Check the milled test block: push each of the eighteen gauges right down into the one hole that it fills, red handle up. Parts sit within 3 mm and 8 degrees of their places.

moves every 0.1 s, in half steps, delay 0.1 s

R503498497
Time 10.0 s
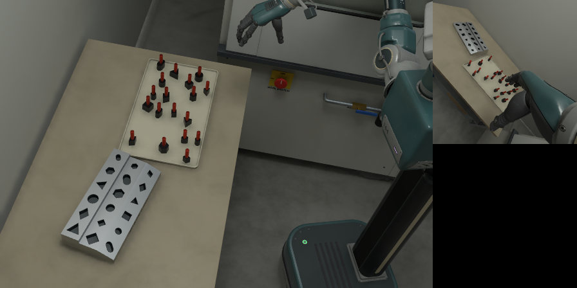C552 R558770558500600500401500484096t515488623i521606624m504606625r487607622l472604602e650726609

Rm500498500
Ri498500500m500481499r500489501l500498501
R500500497i496500500m500456485r500458494l502476507
Ri495500500m502444462r502436467l506446496
Rm502457456r503447447l507438468
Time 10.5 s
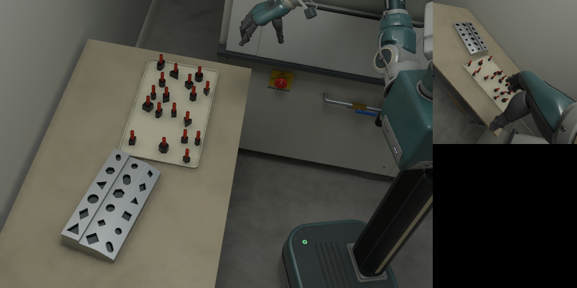C552 R558770558500600500401500484087t515488623i518605624m504574618r487579621l473591608e650726609

Ri498500500m502481467r502476454l504461454
Rr501496475l502487462
Rm500499493l500501484
Rm500500496r500500497l501500495
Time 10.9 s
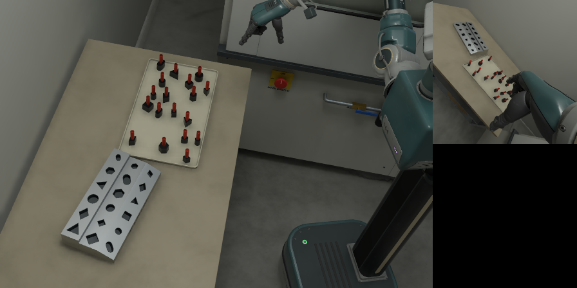C552 R558770558500600500401500484072t515488623i516605624m506544578r490540569l478539563e650726609

B503502502
Rl500500498 B511509507
Rr500500499l500500499 B523518515
Rl500500499 B534528522
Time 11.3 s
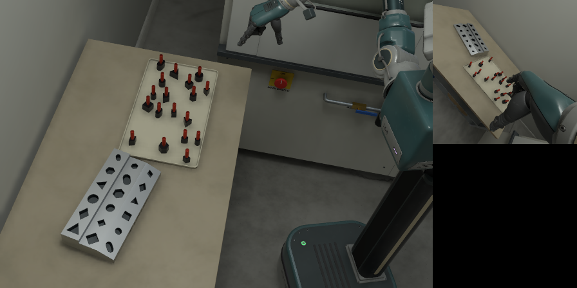C552 R556770555499600500401499483072t515488623i516605624m506544575r490540567l479539560e648726608

B542535528
B547540531
B549541532
B548540531
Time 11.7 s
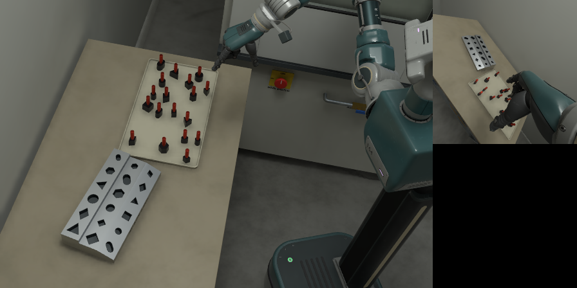C552 R536770527500600500403500475072t515488623i516605624m506544575r490540566l478539560e626725590

B544537529
B538531525
B529524519
B518514512
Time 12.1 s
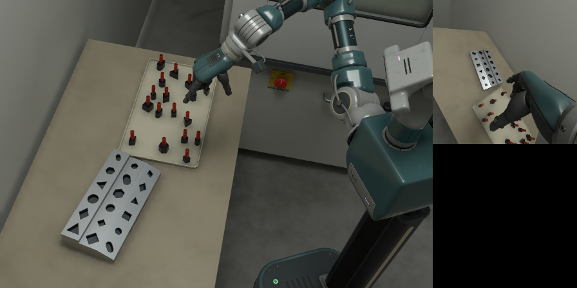C552 R518770498500600500406500467072t515488623i516605624m506544575r490540566l478539560e602726567

B507506505
hold
hold
hold
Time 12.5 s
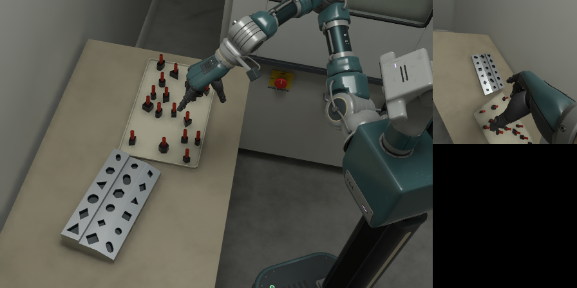C552 R516770494500600500406500466072t515488623i516605624m506544575r490540566l478539560e597726561

hold
hold
hold
hold
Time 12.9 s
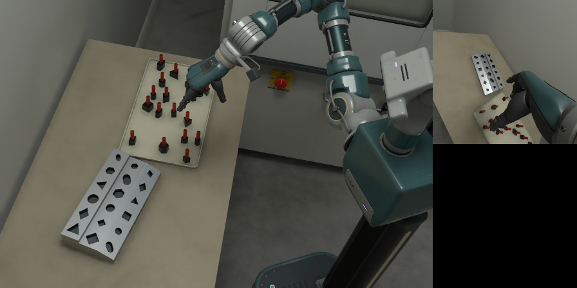C552 R516770494500600500406500466072t515488623i516605624m506544575r490540566l478539560e596726561

hold
R502498499
R498498504500502500500
R493498516500506503500
R489498530501512504500e514512507
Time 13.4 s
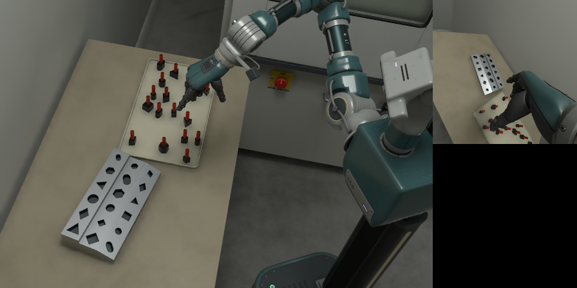C552 R515770494500600500406500467072t515488623i516605624m506544575r490540566l478539560e596726561

R484496544501516504500e516516510
R480496558499520506500e519518510
R478498570499524506500e525520511
R478500580499528506500e526524512
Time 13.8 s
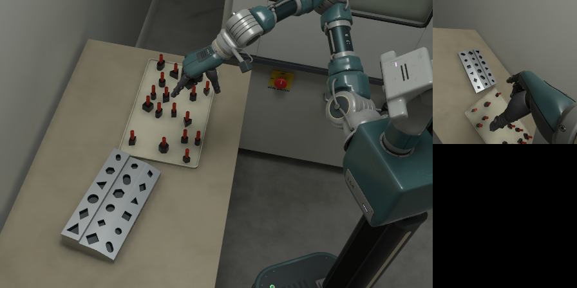C552 R511770505496600500402496479072t515488623i516605624m506544575r490540566l478539560e600728563

R480504592499530506500e529528513
R480510602499532506500e530532514
R485516608499534506500e529538513
R489522613500536503500e526542512
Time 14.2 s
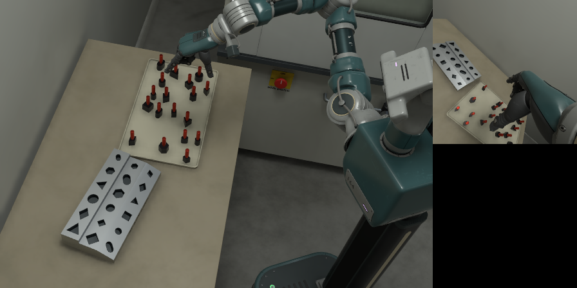C552 R506771525492600500400492500072t515488623i516605624m506544575r490540566l478539560e605734565

R495530613500536503500e525544511
R499540612498536501500e522548511
R504548608498536501500e518548509
R506554601499534498500e515552509
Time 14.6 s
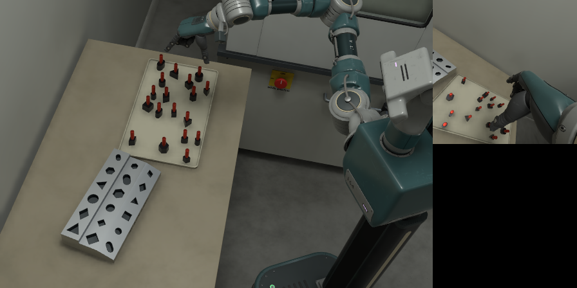C552 R505778549491600500404491526072t515488623i516605624m506544575r490540566l478539560e611743568

R509560593500532497500e511552507
R512564584499530496500e507552505
R511564574499528496500e503546503
R511562564501524494500e500544503
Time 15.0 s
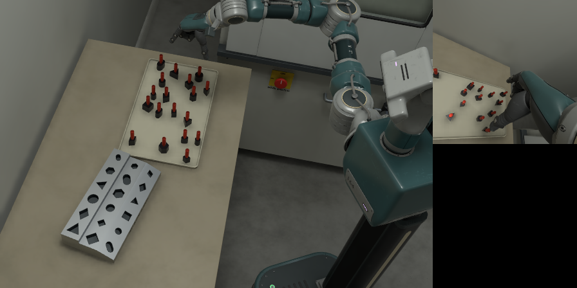C552 R507791568493600500412494547072t515488623i516605624m506544575r490540566l478539560e614754569

R511560551501520494500
R510556541501518494500
R510550534501516494500
R508542525502512496500
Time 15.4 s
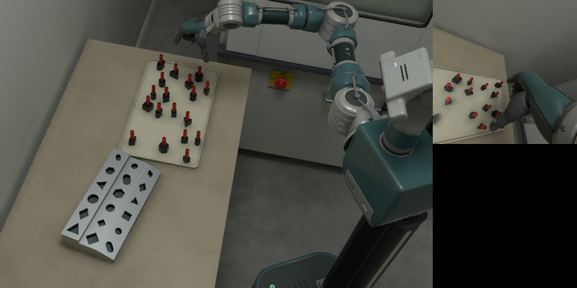C552 R509803579497600500419498559072t515488623i516605624m506544575r490540566l478539560e614759570

R505534519500508497500
R505526512500506497500
R502514506
R501506502502502499500
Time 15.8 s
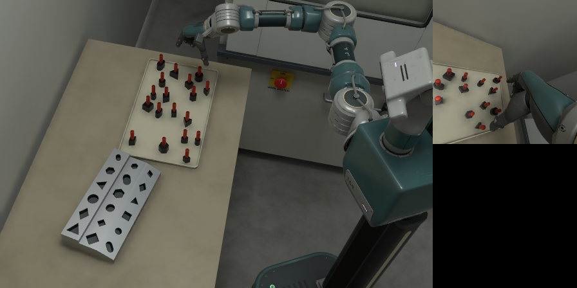C552 R510810583499600500423500564072t515488623i516605624m506544575r490540566l478539560e613758570

hold
hold
R503498497
hold
R502500499t500504501i500497501
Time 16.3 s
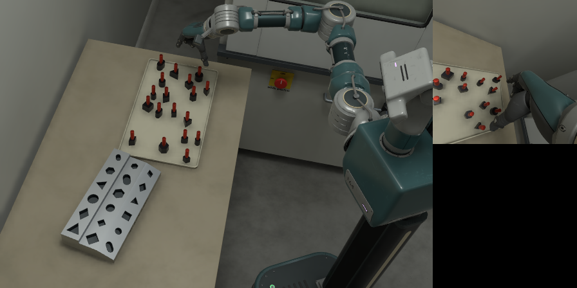C552 R510811583500600500423500564072t515488623i516605624m506544575r490540566l478539560e613758570

R502506499500498500500t500509501i499491501
R500518497500494500500t500511501i500489501
R502530499500486500500t500513500i500488500
R502540499500478500500t500512500i500487500
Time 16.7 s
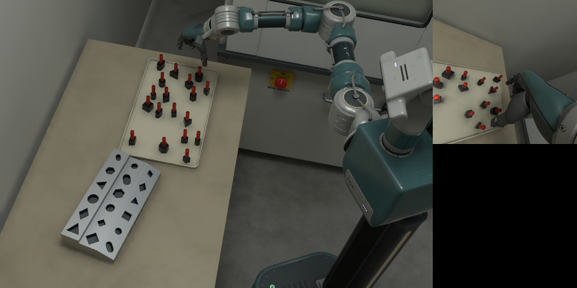C552 R510812583500600500422500563059t515496624i515597625m506544575r490540566l478539560e613758570

R502546499501472502500t500513500i500487500
R502548499500472503500t500514500i500487500
R502544499498478501500t500513500i500487500
R502536499500486500500t500511500i500488500
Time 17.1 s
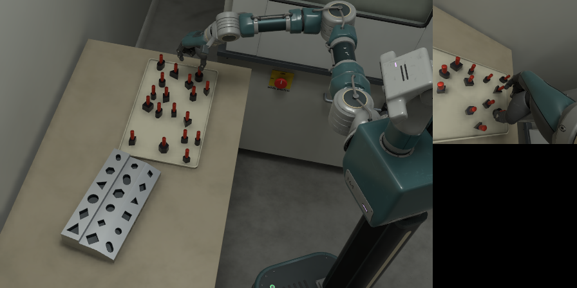C552 R510822583499600500412499548036t515511624i515581625m506544575r490540566l478539560e614758569

R500526497t500509500i500489500
R502516496t500508500i500496500
R502508496t500507500i500496500
R500504497t500503500i500497500
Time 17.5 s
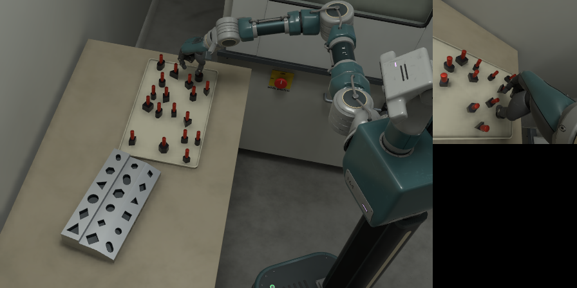C552 R510828583499600500409499542018t515523624i516569625m506544575r490540566l478539560e613758570

Rt500499500i500499500
Rt501511497i501488497m500500498r500500499l500500499
Rt500501500i500499500m500500499r500501500l501500500
Rt501512497i501489497m500500498r500501499l501500499
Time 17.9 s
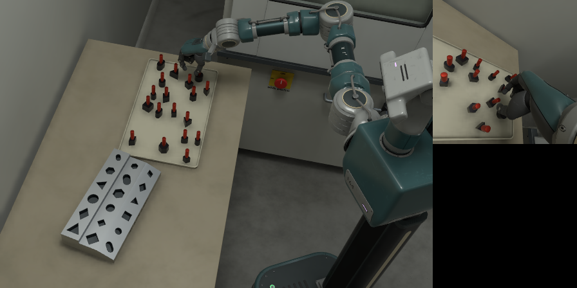C552 R509829583499600500409499542012t515527624i516565625m506544574r490540566l478539560e612758570

Rt499496501i499505501m500500501r500500501l501500500
hold
Ri499506502
hold
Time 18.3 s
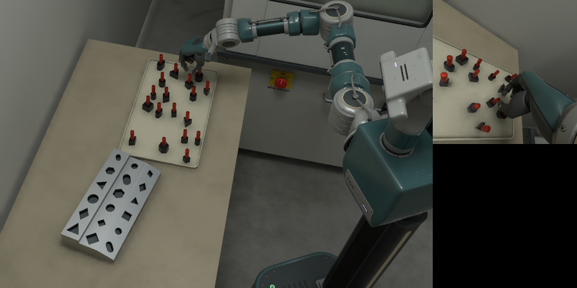C552 R509829583499600500409499542007t515531624i516563624m506544574r490540566l479539559e612758570

hold
hold
R503498497
hold
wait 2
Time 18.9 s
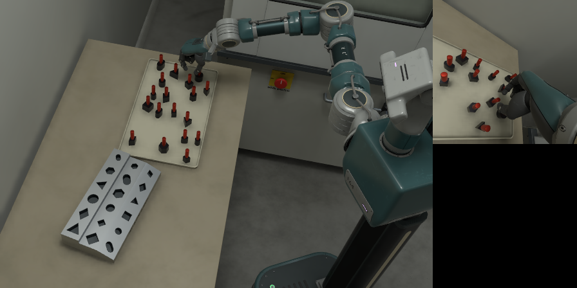C552 R510828583499600500409499542011t515528624i515565625m506544574r490540566l479539559e613758570

R500510497
R500522497e493508501
R500534497
R500536497
R500530497501498502500
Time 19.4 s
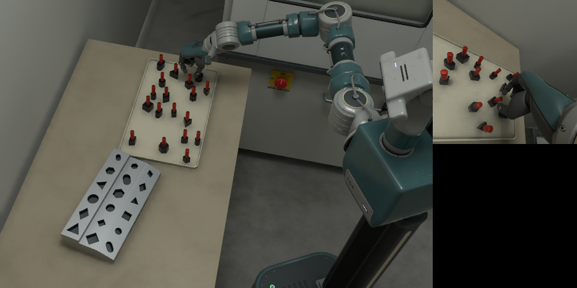C552 R510833583499600500409499542011t515528624i515565625m506544574r490540566l479539559e612759570

R500520497
hold
R502502499
hold
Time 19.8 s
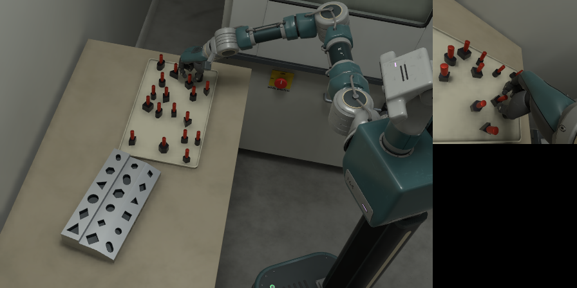C552 R509837583499600501409499542011t515528624i515565625m506544574r490540566l479539559e610759570

hold
Rt500502500i500497500
Rt500504500i500495500
Rt500504500i500495500
Rt500504500i500494500
Rt500504500i500495500
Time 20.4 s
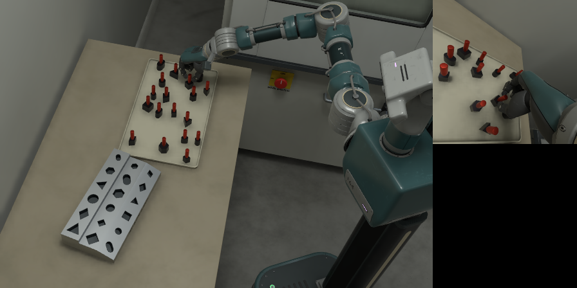C552 R509837583499600501409499542006t515531624i516561626m506544574r490540566l479539559e610759570

Ri501494500
Rt500504500i500499499
Rt501503499i501495498m500500499r500500499
Rt501505498i501493497m500500497r500500497l500500498
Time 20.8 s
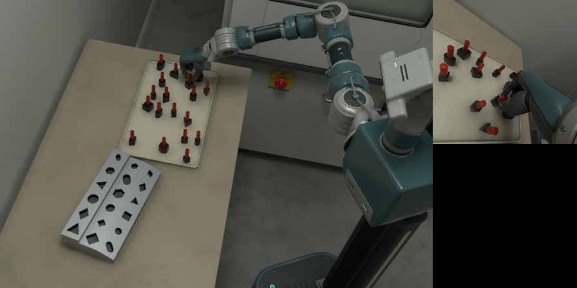C552 R509837583499600501409498542002t515533624i516558626m506544574r490540566l479539559e610759570

R503494497
R503488497m500500497r500500497l500500497
R502476496t500506499i501494499m500500497r500500497
R501468494m500500497r500500497l500500498
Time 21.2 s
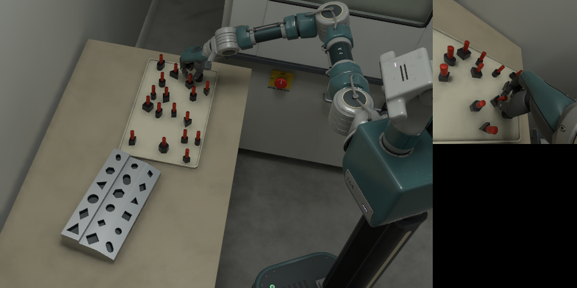C552 R510836583499600501409498542002t515533624i516556625m506544571r490540563l479539557e611759570

R500452490
R499442483i501494498m500500497r500501498l500501498
R494434464501496502500e513502500
R489436442503494503500e503508500
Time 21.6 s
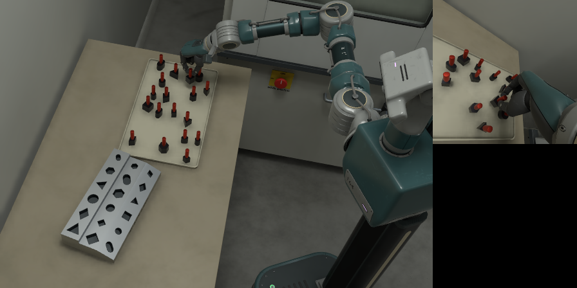C552 R509828581499600501409498542002t515534624i516556626m506544568r490540561l479539555e613758570

R481444417504490505500
R477458400507488505500t501506498r500501499
R475476391508486506500
R474488387508486506500
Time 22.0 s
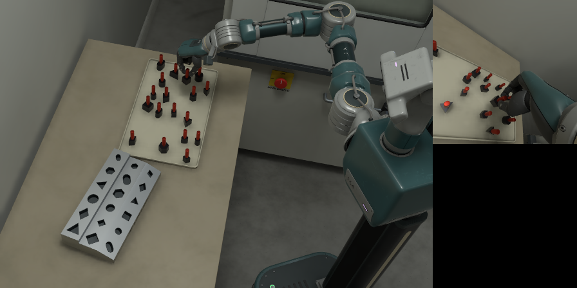C552 R506816566495600504407494536002t515534624i516556626m506544567r490541560l479540554e613759570

R476498385505488506500
R476502385505488506500
R474506387506486508500
R476508385506486508500
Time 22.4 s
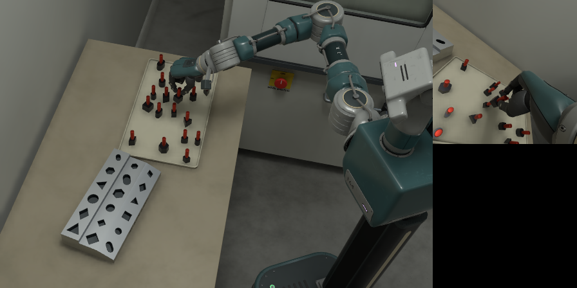C552 R500815543490599508404488527002t515534624i516556626m506544567r490541559l479540554e603759569

R477510387506486508500
R477510387506486508500
R477510387505486509500
R477510387504488507500
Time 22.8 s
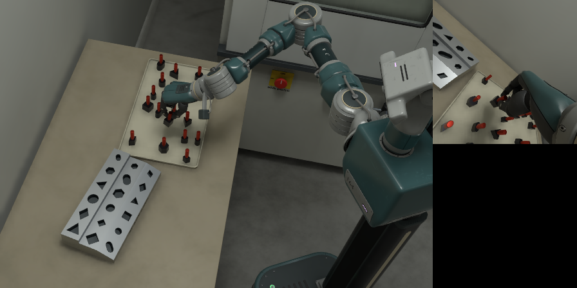C552 R494817520484598511403482516002t515534624i516556626m506544567r490541559l479540554e587760566

R477510387505488509500
R475508388505486509500
R477508387505486509500e411508449
R478510388505488509500
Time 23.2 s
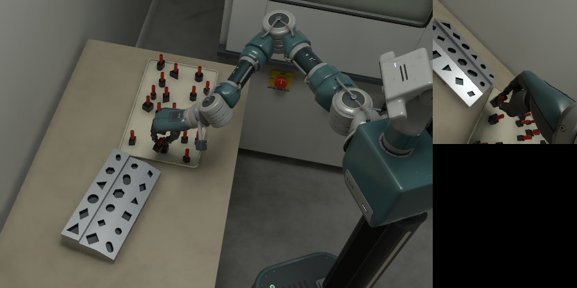C552 R489820497477596513403476506002t515534624i516556626m506544567r490541559l479540554e568763558

R478508388505488509500
R478512388505486509500
R477510390503486510500
R478510391502488509500
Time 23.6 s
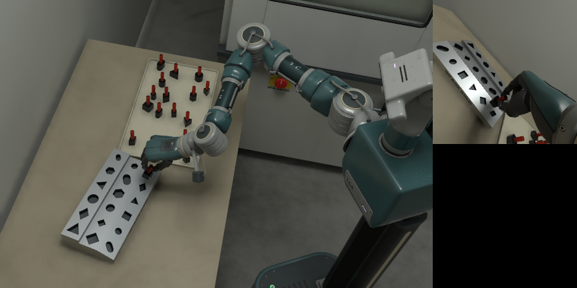C552 R483822474470594514405470497002t515534624i516556626m506544567r490541559l479540554e551765545

R480510400502490506500e442512421
R482510412502494506500
R485508432501496504500
R489510449
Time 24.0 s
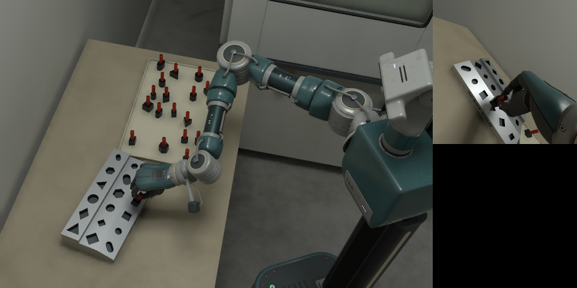C552 R478825454465593513407466490002t515534624i516556626m506544567r490541559l479540554e538768529

R491510471
R495512488
R497510500
R500506500
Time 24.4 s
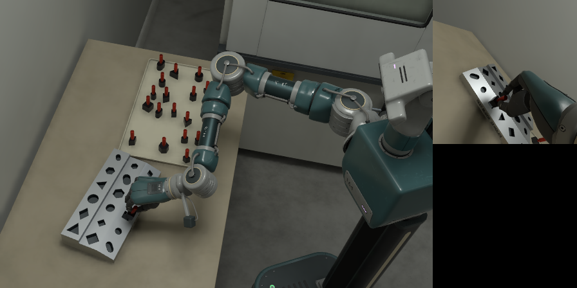C552 R475827447464592513407466489002t515534624i516556626m506544567r490541559l479540554e535770522

hold
hold
hold
hold
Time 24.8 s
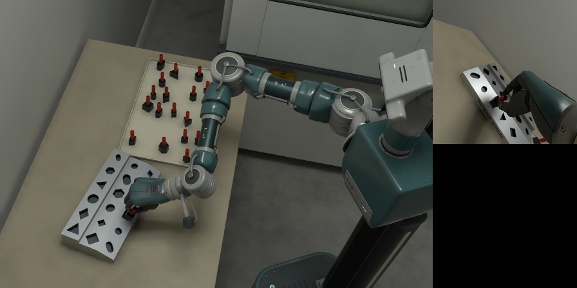C552 R475828447464592513407465489002t515534624i516556626m506544567r490541559l479540554e535771522

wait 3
R503498500
hold
hold
R504498499
Rt502506498i500495498
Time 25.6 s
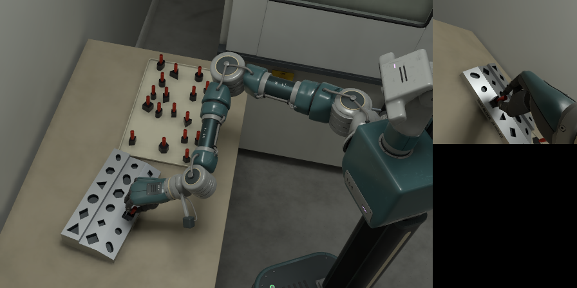C552 R475828447464592513407465489002t515534624i516556626m506544567r490541559l479540554e535771522

hold
R501500502501502502500
R500502503501504504500
R498504504501504507500
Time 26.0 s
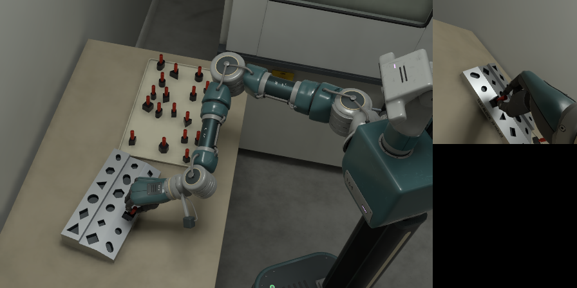C552 R475828447464592513407465489002t516534624i516557626m506544567r490541559l479540554e535771522

R500504503
R500506503501502504500
R498508501
R498510501
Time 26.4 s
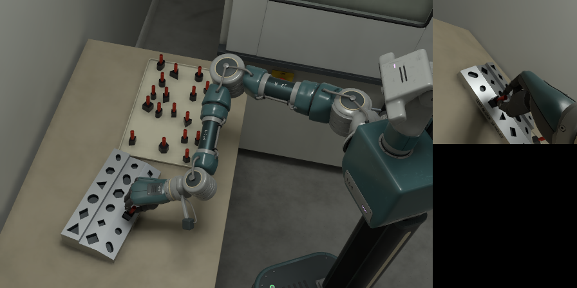C552 R474830448461591514408462491002t516534624i516557626m506544567r490541559l479540554e535772522

R497510500
R497510500
R498510501
R500506500
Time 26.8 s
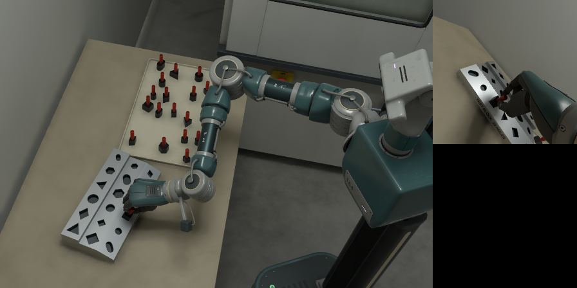C552 R473832448461591514408461491002t516534624i516557626m506544567r490541559l479540554e535774521

Re499496498
hold
Rt500506499
hold
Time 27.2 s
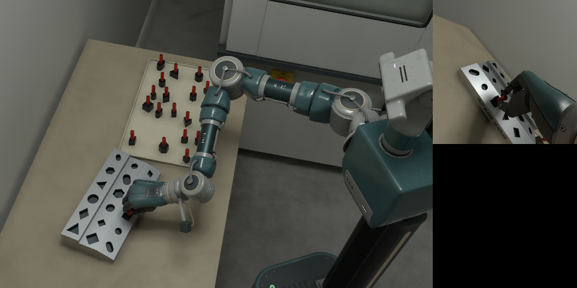C552 R473833449461591514408461491002t516534624i516556625m506544567r490541559l479540554e535773521

hold
R500504500
R498508501
R498510501
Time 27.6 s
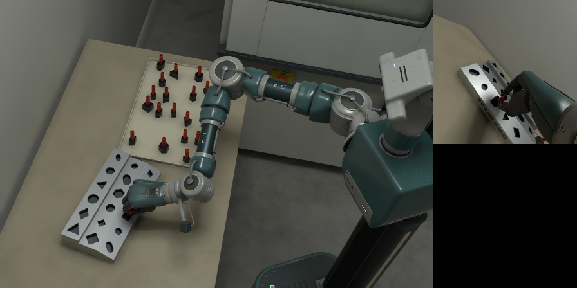C552 R473833449461591514408461491002t515534624i516557626m506544567r490541559l479540554e535774521

R500506500
hold
hold
Rt500503499i500497499
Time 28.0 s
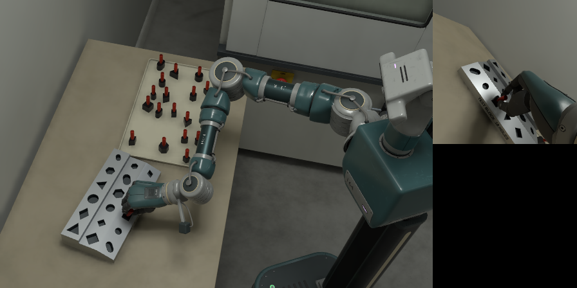C552 R472835449460591514408461491002t515534624i516556625m506544567r490541559l479540554e535774521

R503500500t500501500i500501500
Rt500499500
R502498499t500498500i500502500
Rt500498500i500502500
R503494497t500497500i499503500
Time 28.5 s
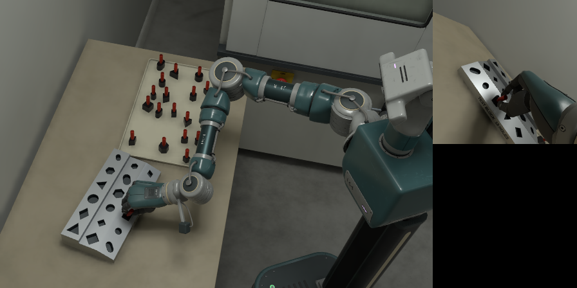C552 R472835449461591515408462491004t515532624i516558625m506544567r490541559l479540554e535774521

R507488496t500495500i499507500m500500502r500500502l500500502
R510480497t500496500m500498504r500500503l501499503
R516468494t500499500m500499504r500500504l501498503
R522458498m500499504l501499503
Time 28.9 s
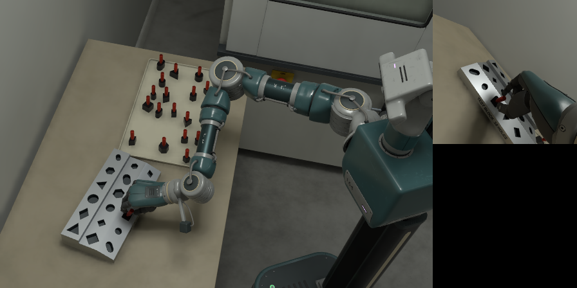C552 R473833449460591514408461491011t515528624i515563625m506544569r490541561l479540555e535774521

R522458511l500500502e507476521
R520464533500498497500m500500502r499500502
R517474561498496494500m500501502l500500501
R516480583496494493500l500500501
